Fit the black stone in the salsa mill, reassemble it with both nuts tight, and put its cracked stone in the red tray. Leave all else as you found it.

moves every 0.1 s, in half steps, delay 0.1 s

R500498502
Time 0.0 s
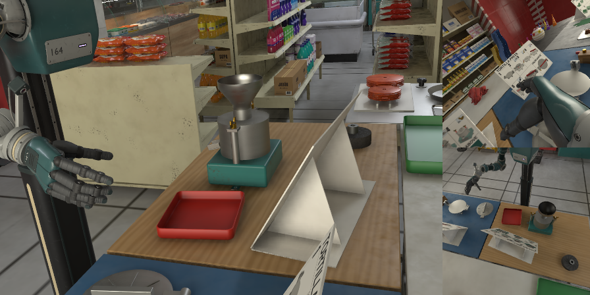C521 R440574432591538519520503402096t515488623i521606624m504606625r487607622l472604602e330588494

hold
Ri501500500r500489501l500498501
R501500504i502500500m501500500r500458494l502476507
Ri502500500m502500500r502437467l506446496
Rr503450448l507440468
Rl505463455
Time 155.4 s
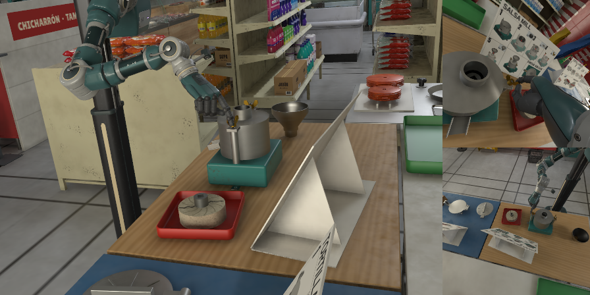C521 R480597561500600500571499429000t533578595i530613620m506540564r490537559l478537555e384567597

R488500536
R501500539i500495502
R518500536
R530500527
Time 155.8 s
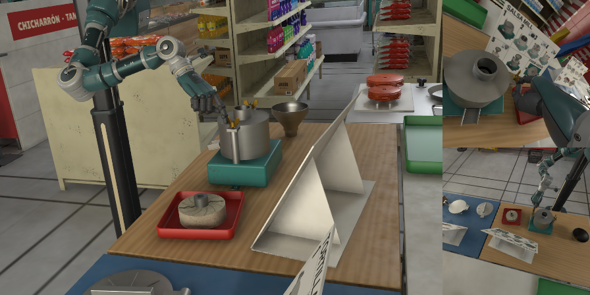C521 R479598568500600500570500429000t533578595i527610621m506540564r490537559l478537555e381569600

R534498512i502498501
R537498498
R531498483
R523498473i502502499
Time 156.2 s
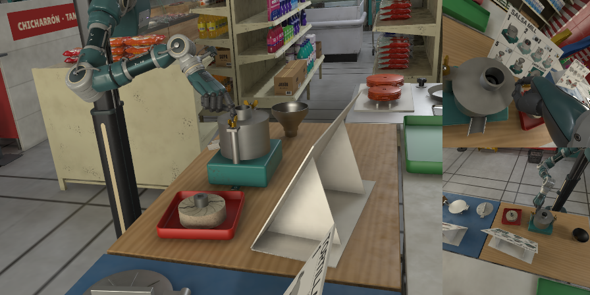C521 R486598570500600500570500429000t533578595i528605623m506540564r490537559l478537555e388570598

R510500467i502505498
R496500465i501506497
R481498470i500505498
R469498478i499505498
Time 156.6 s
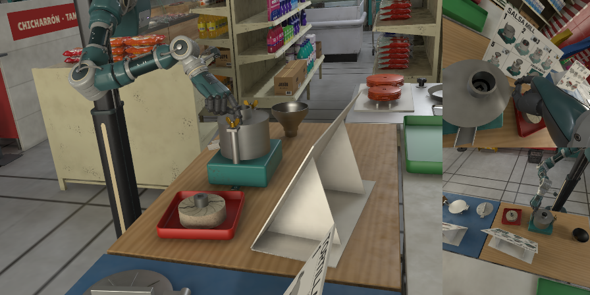C521 R488598562500600500571500429000t533578595i531607622m506540564r490537559l478537555e391568596

R463498490i498503499
R461500503i497502500
R466500519
R473500530
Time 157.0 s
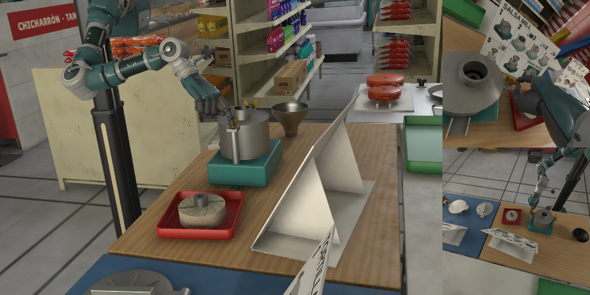C521 R481598561500600500571500429000t533578595i530615619m506540564r490537559l478537555e385567597

R485500538
R499500540i499496502e497502504
R516500535i500495502
R528500527i501495502
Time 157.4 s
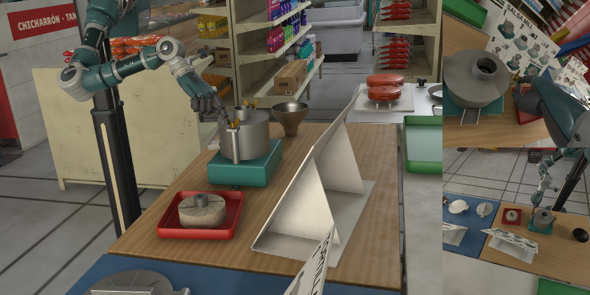C521 R479598568500600500570500429000t533578595i527614620m506540564r490537559l478537555e381569600

R534498516i502495502
R538498504i502496501
R535498488i503498500
R525500474
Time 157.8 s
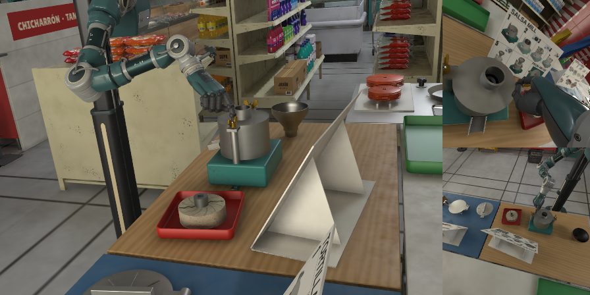C521 R486598570500600500570500429000t533578595i527605623m506540564r490537559l478537555e387569599

R512500468i503502499
R498498465i502505499
R483498469i501506498
R472498475i500506498
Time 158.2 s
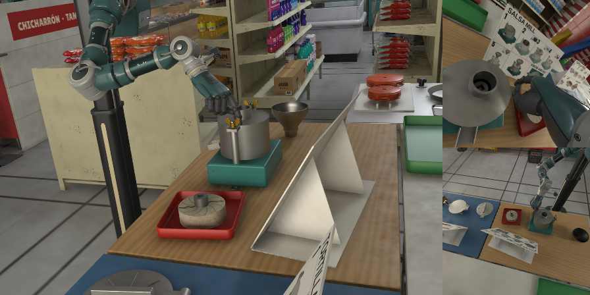C521 R488598563500600500571500429000t533578595i531606623m506540564r490537559l478537555e391568596

R464498488i499505498
R459500501500502500500
R463500516i497500500
R471500527i497499501
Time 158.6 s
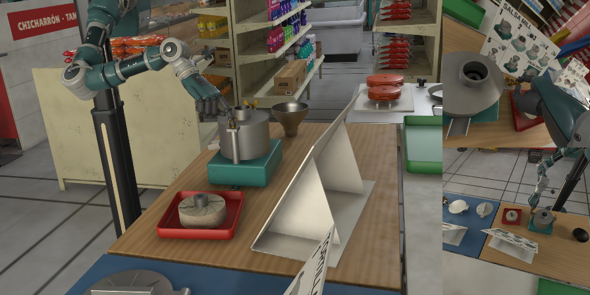C521 R481598561500600500570500429000t533578595i532614619m506540564r490537559l478537555e385567597

R486500536i497498501
R497500540i498497501
R512500539i499496502
R525498531i500496502
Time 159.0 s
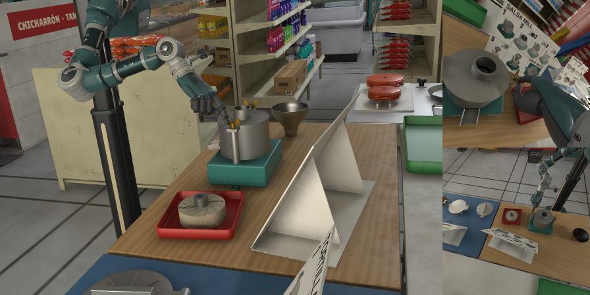C521 R478598568500600500570500428000t533578595i527614619m506540564r490537559l478537555e381569600

R534498516i501496502
R538498504i502496502
R534500490
R528500476i503500500e523488482
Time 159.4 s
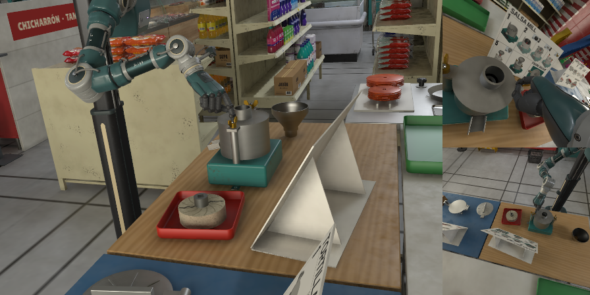C521 R486598570500600500570500428000t533578595i526607623m506540564r490537559l478537555e387570599

R514500468i504503499
R500498464i503505498
R485498467
R474498473i499503499
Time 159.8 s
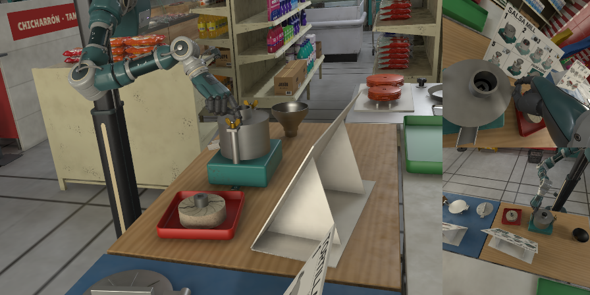C521 R488599563500600500570500429000t533578595i531607623m506540564r490537559l478537555e391568596

R464498486i499503498
R460498499i498502499
R463500516
R469500527i497499501
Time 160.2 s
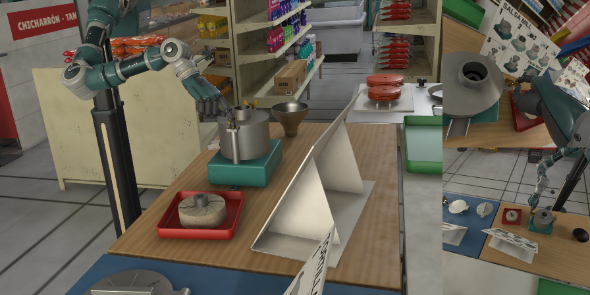C521 R481598560500600500570500429000t533578595i531613620m506540564r490537559l478537555e385567597

R482500535
R495500540i498496501
R512500539i499495502
R523500532i501495502
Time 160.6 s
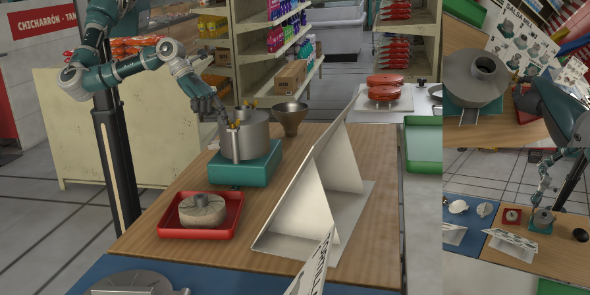C521 R478599567500600500570500428000t533578595i527612620m506540564r490537559l478537555e381569600

R531498518
R537498506i502497501
R536498492i503500500
R528500478i503501500
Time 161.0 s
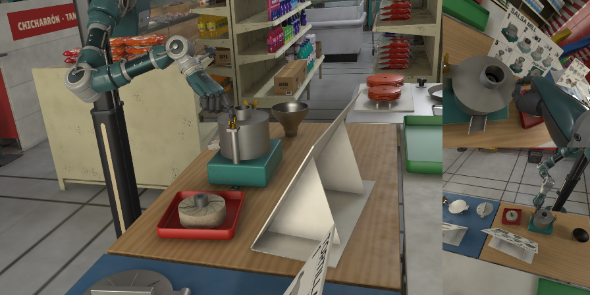C521 R485599570500600500570500429000t533578595i527606623m506540564r490537559l478537555e387570599

R515500470i503503499
R502498464i502504499
R488498465i501504498
R476498474i500505498
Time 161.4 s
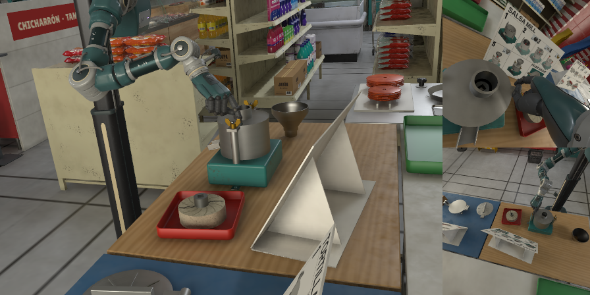C521 R488599563500600500570500429000t533578595i531606623m506540564r490537559l478537555e391569597

R466500486i499505498
R460500497
R461500512i497501500
R469500525
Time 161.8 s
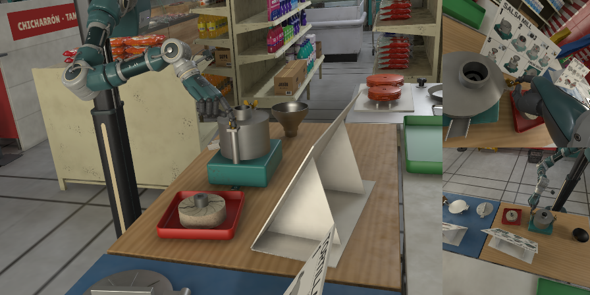C521 R481599560500600500571500429000t533578595i532614619m506540564r490537559l478537555e385568597

R481500529i496498501
R491500531i497493503
R497500530i498490505
R500498526i500487507
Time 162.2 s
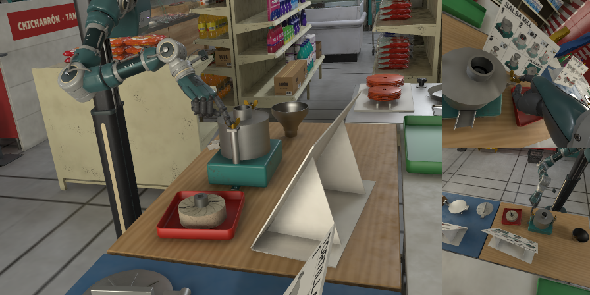C521 R479599565500600500570500428000t533578595i527622615m506540564r490537559l478537555e381569600

Ri500485507
R499500518i501481508
Ri502484507
Ri503483507
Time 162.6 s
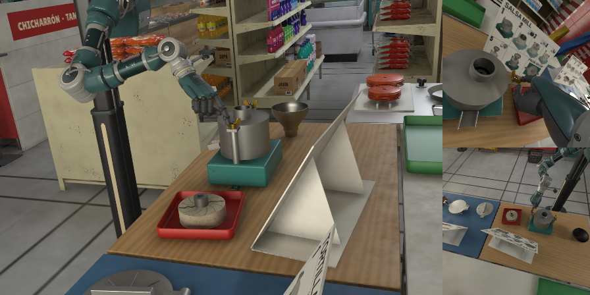C521 R479599566500600500569500427000t533578595i523621616m506540564r490537559l478537555e382570600

R496500513i504483507
R493500507i505481508
R492500499i505480508
R495498495i505480508e495488491
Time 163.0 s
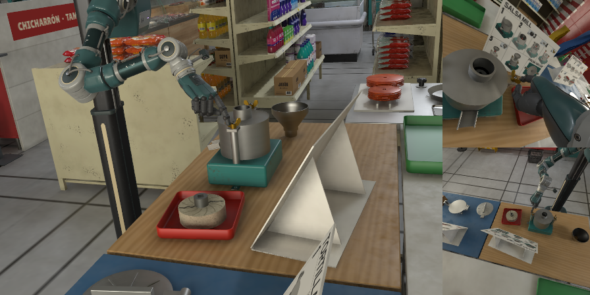C521 R479599565500600500569500428000t533578595i526619617m506540564r490537559l478537555e382569600

R497492493i505478507
R496478497i503477507
R497462504i502477506
R500452510i501481505
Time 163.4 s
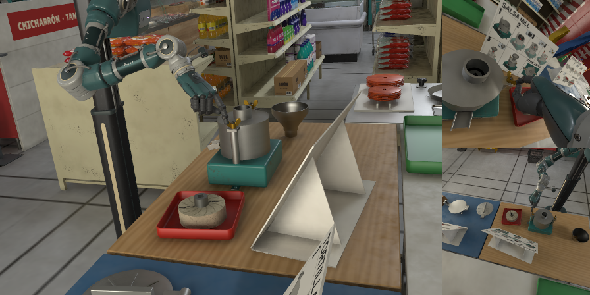C521 R478596562500600500569500428000t533578595i530608622m506540564r490537559l478537555e382567598

R505452521498494498500i501485503
R516466535497494495500i499508498
R529482556497492493500i498517496
R539496578495490491500i498516496
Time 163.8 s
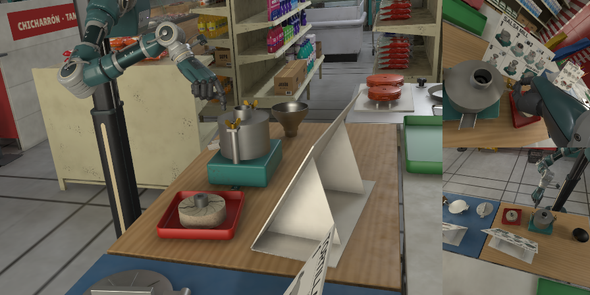C521 R481587568502600499572498430000t533578595i530597625m506540564r490537559l478537555e383565596

R545506593494488489500i499509497
R546514599493484485500
R544518599493482483500e512528526
R544520599493482483500e511530528
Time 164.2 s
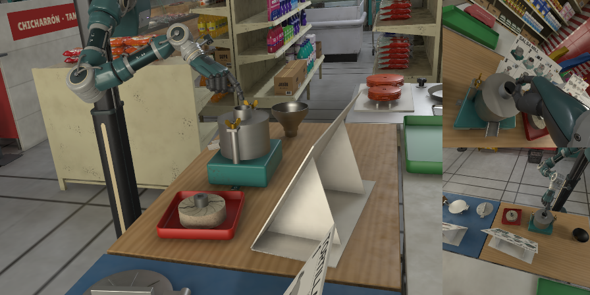C521 R492589587512599494578487438000t533578595i529610621m506540564r490537559l478537555e387570600

R544522597491482482500
R544526597491482482500
R542528597491480480500
R542528597491480480500
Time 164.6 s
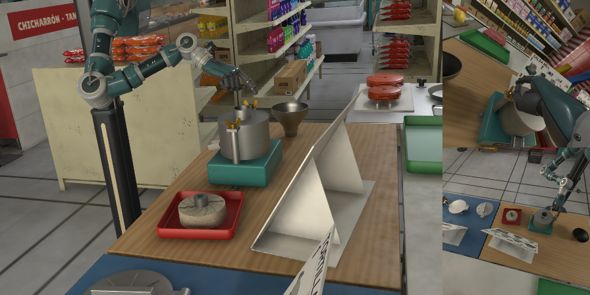C521 R502595608525596490583473451000t533578595i529610621m506540564r490537559l478537555e391578607

R542528597491480482500
R543530595491482482500
R543530593491482482500e514528551
R543532595493482483500e518526550
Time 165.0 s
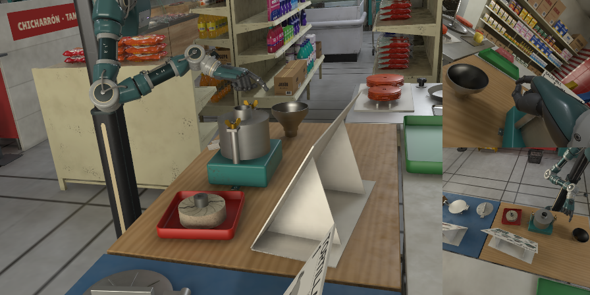C521 R513601628539591487584459465000t533578595i529610621m506540564r490537559l478537555e395586619

R543534593493484485500e521526554
R539536590494486487500
R536532583496488489500
R528528564495492491500
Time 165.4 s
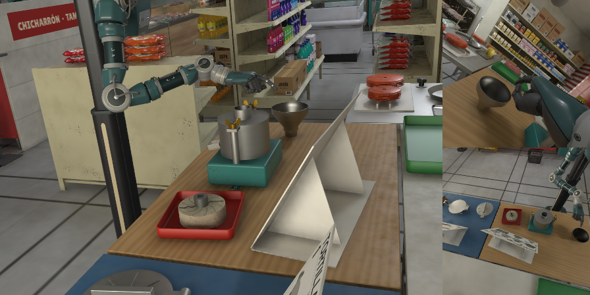C521 R523609648550586488583449478000t533578595i529610621m506540564r490537559l478537555e400592632

R517522542497496493500
R508512522
hold
hold
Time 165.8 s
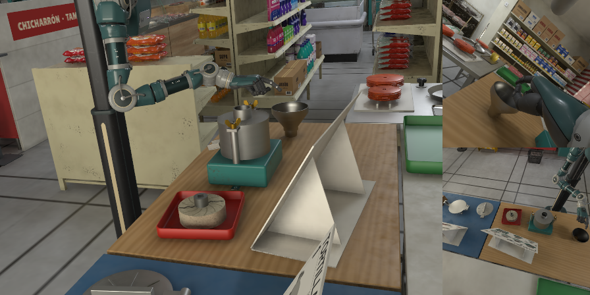C521 R527613655553584488582446481000t533578595i529610621m506540564r490537559l478537555e402595640

hold
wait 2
R498500500
hold
hold
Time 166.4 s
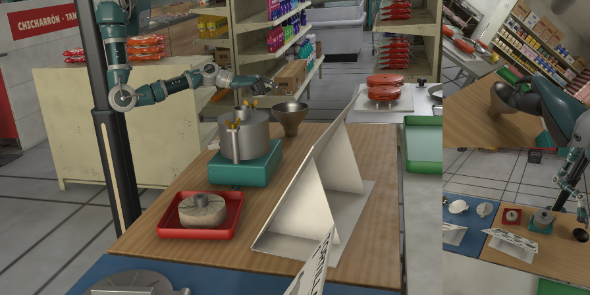C521 R527613655553584488582446481000t533578595i529610621m506540564r490537559l478537555e402595640

hold
Rt500499502
Rt499485515i498499501m500498512
Rt494456530i497497502m499510540r500500501l501501501
Rt489429528i496496503m500541557r500501503l501500501
Rt486429513m500564545r500502506l501501504
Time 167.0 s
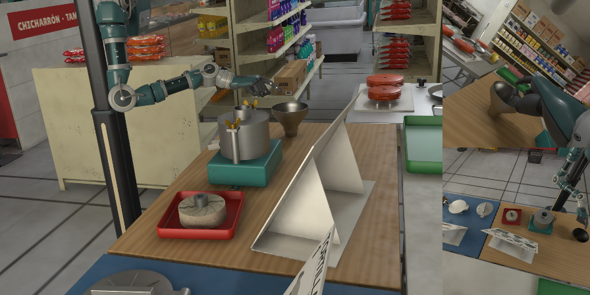C521 R527613655553584488582446481000t531562611i527609622m506538581r490537559l478537555e402595640

Rt488452499i498498501m502555519
Rt493477495m502530502
hold
Rr500501501l500501501
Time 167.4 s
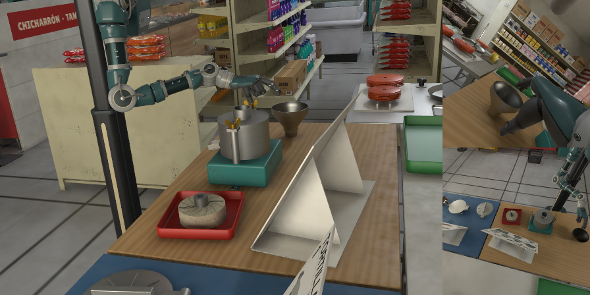C521 R527613655553584488582446481096t516491624i524606624m506603626r490539565l479538559e402595640

hold
hold
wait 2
R502508502t499510502i500491502m500496500
R508518501t499515502i500486502m500490500
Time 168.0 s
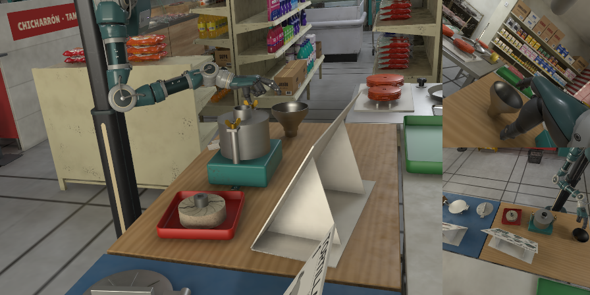C521 R527613655553584488582446481096t516488623i524606624m506606626r490540566l478539560e402595640

R510520502t500516501i500485501m500489500
R510520502t500511500i500490500m500489500
R508520503t500509500i500491500m500488500
R508520501t500505500i500497500m500489500
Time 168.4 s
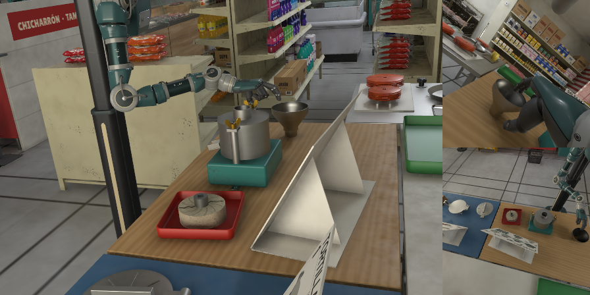C521 R529617655553584488582446481071t515505625i524589626m506594626r490540566l478539560e404595642

R510520500i500497500m500495500e513498494
R512520500t500502500i500501500e517496487
R511520498t500511499i499495499m500496499r500500499l501500499e517496487
R510518500t500503500i500497500m500495500r500500501l501500500e514498490
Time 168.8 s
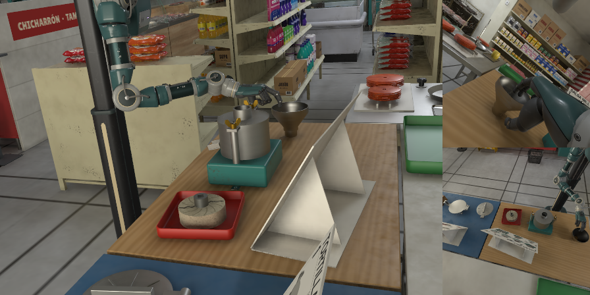C521 R532622654553584488582446481059t515510625i524585626m506585626r490540566l478539560e406595642

R506512501t500506500i500492500m500490500r500500501
R504506501t500508500i500489500m500488500
Rt500510500i500488500m500488500
R500502502t500503500i500494500m500495500
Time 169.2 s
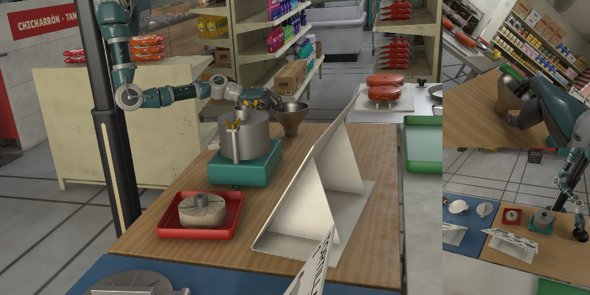C521 R534625654553584488582446481041t515519625i524576626m506575625r490540566l479539560e408595641

R498500502t500503500i500494500m500495500
Rt500503500i500494500m500495500
Rt500504500i500494500m500495500
R500500502t500505500i500494500m500495500
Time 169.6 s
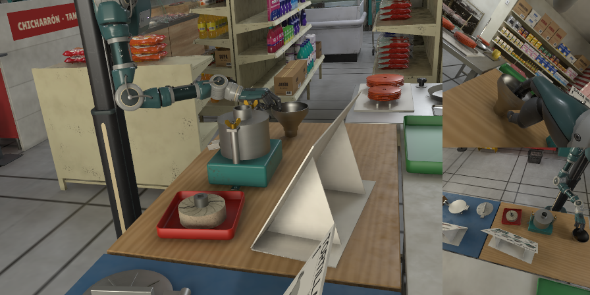C521 R534625654553584488582446481026t515525625i524567626m506566625r490540566l479539560e408595641

Rt500505500i500494500m500495500
Rt500505500i500494500m500495500
Rt500505500i500494500m500495500
Rt500505500i500494500m500495500
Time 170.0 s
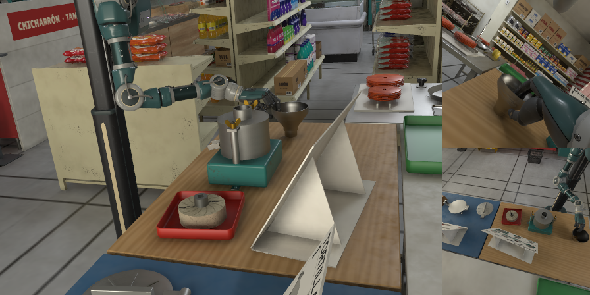C521 R534625654553584488582446481012t515532625i524558626m506559625r490540566l479539560e409595641

Rt500505500i500493500m500495500
Rt500505500m500494500
Rt500505500i500496499
Rt500508497i499494498m500497498r500500499
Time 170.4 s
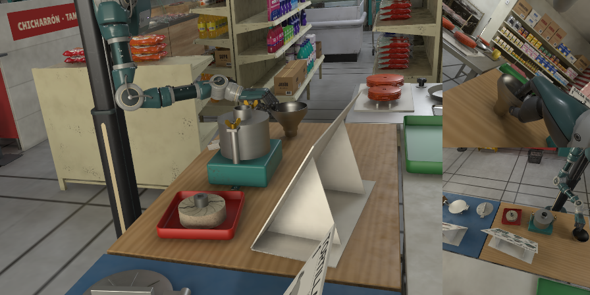C521 R534625654553584488582446481002t515536625i524553627m506553626r490540566l479539560e409595641

Rt502517493i498491496m499494495r500500497l500500498
Rt503525489i496488495m499490493
Rr500500497l501500497
Rt503524490m499490495r500500497
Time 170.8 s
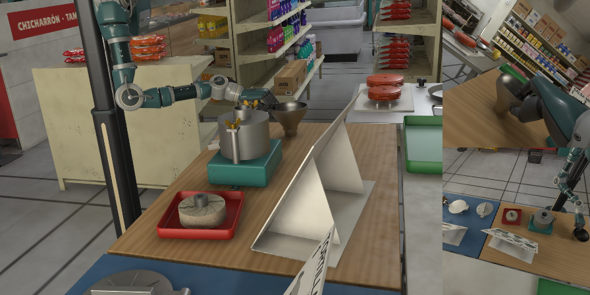C521 R534625654553584488582446481000t515538624i524550625m506552624r490540564l479539558e409595641

R498492502t503520492i499491496m499492496r500500497l501500497
R498474502r500500497
R498452502r500500497l500500498
R496428497t503522491m498491495l500500498
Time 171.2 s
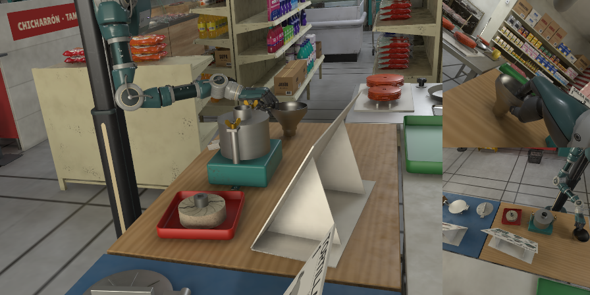C521 R534623654553584488582446481000t515537624i524549625m507552625r490540560l479539555e409594640

R491412490t504524489i496491496m498489494r500501497l500500498e509488459
R485404479t504527488i496489496m498488494l500501498e509484449
R479402468t505528487i496488495m499487493e504480444
R471406456r499501499l500501499e496476438
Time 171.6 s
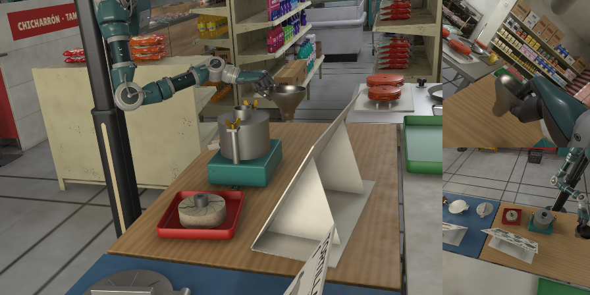C521 R532606651553584488582446481000t515538624i523550625m506552625r491541557l479540552e410592632

R464416447l500501499e489472433
R460424438e480466430
R457432432r500502499l500501499e470458426
R456438425
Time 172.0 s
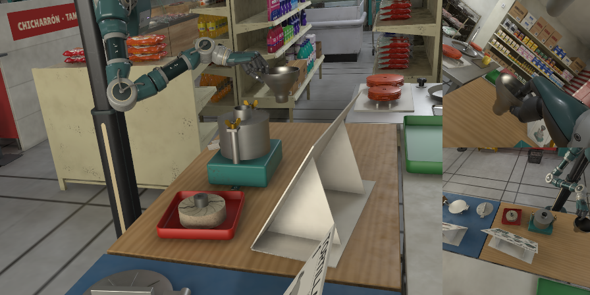C521 R525587639553584488582446481000t515537624i523549625m509551624r490541556l478541551e407586618

R452446423
R451452421
R447458418500502500500
R447462416
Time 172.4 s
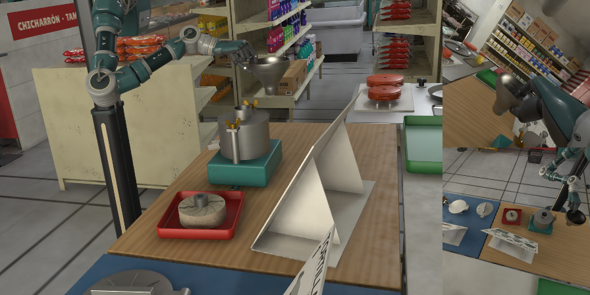C521 R515575622553584488582446481000t515538624i523549625m509551624r490543556l478542550e396574602

R447468416
R446474414
R446478414
R446484412t506529486i498489495
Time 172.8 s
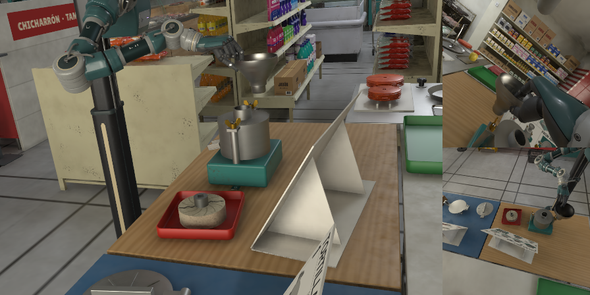C521 R501568601553584488582446480000t515538624i523549625m509551624r490543556l478542550e375554591

R449492416
R457502430
R468512450t505529487i496491496m496487493
R484520477
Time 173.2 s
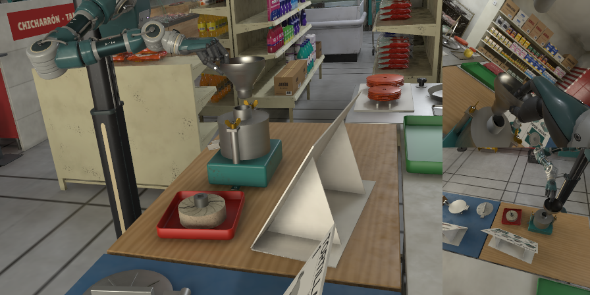C521 R492567586553584488582446480000t516538624i526548625m509552625r490543556l478542550e364547592

R495522495
hold
hold
hold
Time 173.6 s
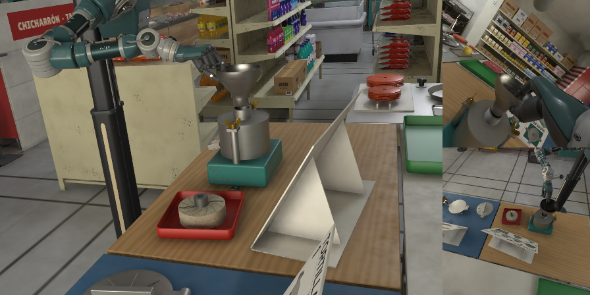C521 R490571582553584488582446480000t516538624i525549625m509552625r490543556l478542550e362547593

Rt506529486m496486492
hold
hold
R501498504m498488493
hold
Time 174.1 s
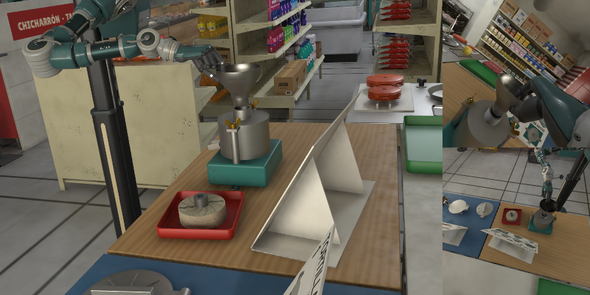C521 R490571582553584488582446480000t516538624i525549625m507552625r490543556l478542550e362547593

hold
hold
R500500502
R500506502
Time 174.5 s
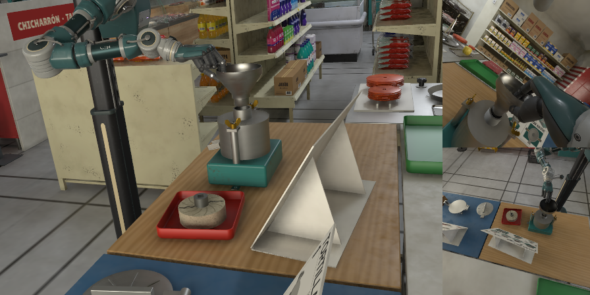C521 R490571582553584488582446480000t516538624i525550625m506552625r490543556l478542550e362547593

R500508502
R497508504
R497506504
R500504502
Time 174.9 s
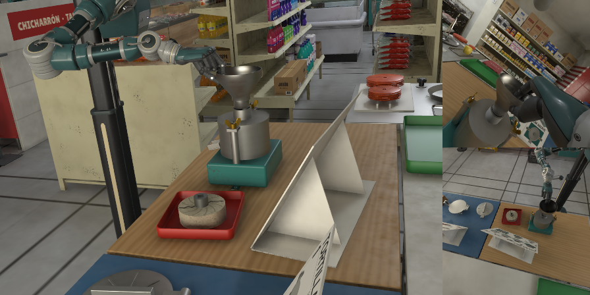C521 R490573582553584488582446480000t516538624i525550625m506552625r490543556l478542550e362548594

R500502500
R502502500
hold
R501500506
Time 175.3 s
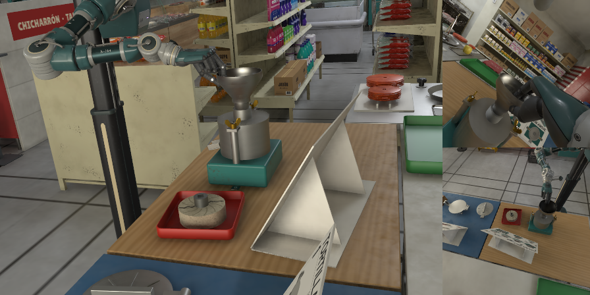C521 R490574582553584488582446480000t516538624i525550625m506552625r490543556l478542550e362548594

R501502508
R499506506
R498508502
R498510500
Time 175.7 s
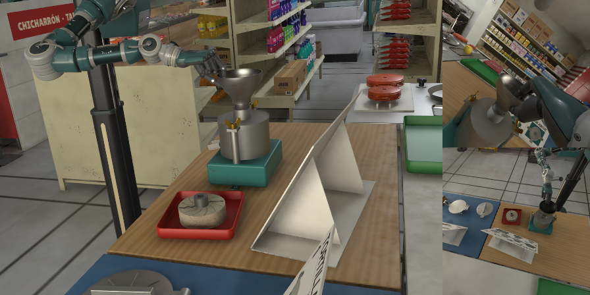C521 R490575582553584488582446480000t516538624i525550625m506552625r490543556l478542550e362549594

R498510502
R500510502
R499510504e500498498
R499510504
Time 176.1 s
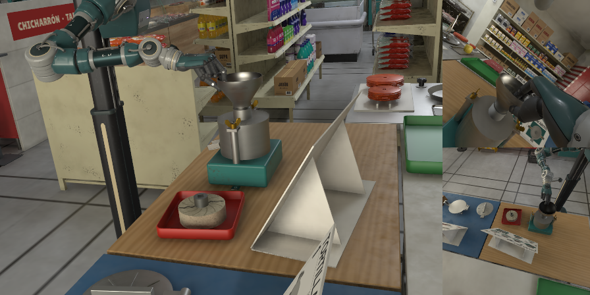C521 R490578582553584488582446480000t516538624i525550625m506552625r490543556l478542550e362550595

R499510504
R500508502
R500510502i495489495m499489494
R500498502
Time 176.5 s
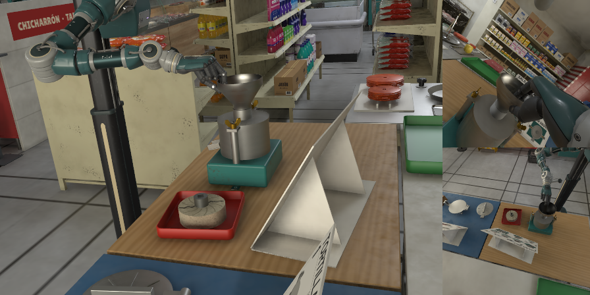C521 R490579582553584488581445480000t516538624i525550625m506552625r490543556l478542550e362551595

hold
hold
hold
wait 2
Rt503516494i499492497m499494497
